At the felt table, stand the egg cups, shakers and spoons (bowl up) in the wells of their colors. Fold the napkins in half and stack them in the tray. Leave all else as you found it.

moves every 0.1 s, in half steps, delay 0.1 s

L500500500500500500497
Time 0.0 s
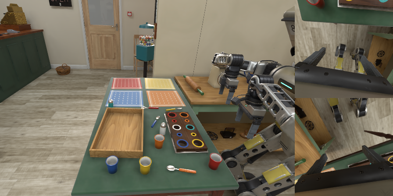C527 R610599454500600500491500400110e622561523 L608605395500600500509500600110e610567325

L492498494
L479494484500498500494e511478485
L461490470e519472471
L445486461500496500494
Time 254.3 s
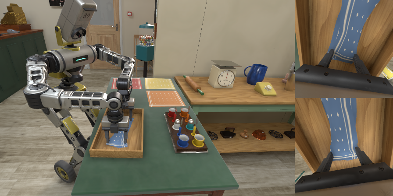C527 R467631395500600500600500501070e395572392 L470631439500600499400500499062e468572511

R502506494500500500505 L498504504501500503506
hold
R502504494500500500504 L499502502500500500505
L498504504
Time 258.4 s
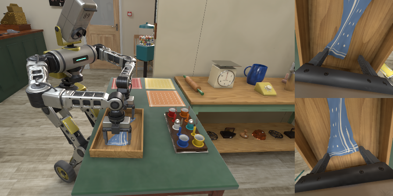C527 R469629392500600500600500501093e397571393 L469629441500600500400500499092e470571514

R503466499500500500468 L502468501500498500468
R502466501 L500466500
R504468502500500500475 L502466501500500500475
R502472501 L503470499
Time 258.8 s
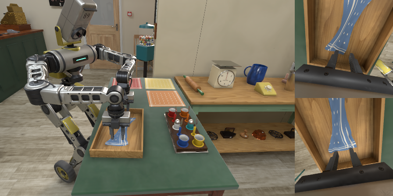C527 R469622392500600500600500501035e397568392 L469622442499600500400499498034e471568514

R503476499500500500488 L503476499500500500489
R503480499 L500482500
R502486501 L500488500
L500494500
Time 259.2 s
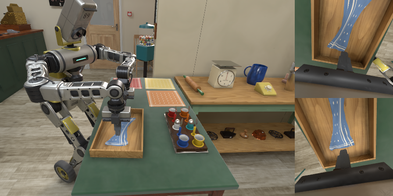C527 R470616392500600500600500501000e398566393 L470616442499600500400499498000e471565514

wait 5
L500502500
hold
hold
hold
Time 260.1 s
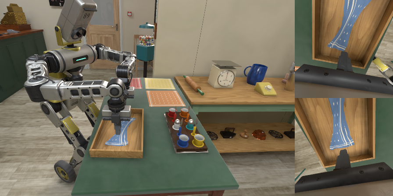C527 R470616392500600500600500501000e398565393 L470616442499600500400499498000e471565514

R493504501 L499504497
R485508504 L496508494
R477514508 L492512492500502500500
R471516507 L492516492
R468518508 L491518490
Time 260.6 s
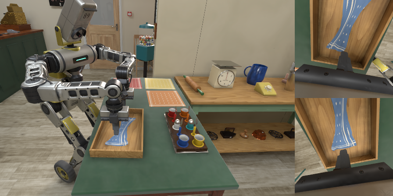C527 R467617393501600500600499501000e395566391 L469617441499600500400499499000e470566513

R467520510 L491520490
R469522511 L491520490
R470522509 L491522490
R474526509 L491526492
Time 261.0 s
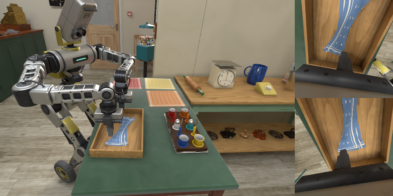C527 R460621395501600500600499501000e388568388 L467621438499600500400499499000e468568511

R480530506 L494530493501502498500e492508492
R488530503 L497528497e495504496
R495526502 L499524497
R499522502 L500522500
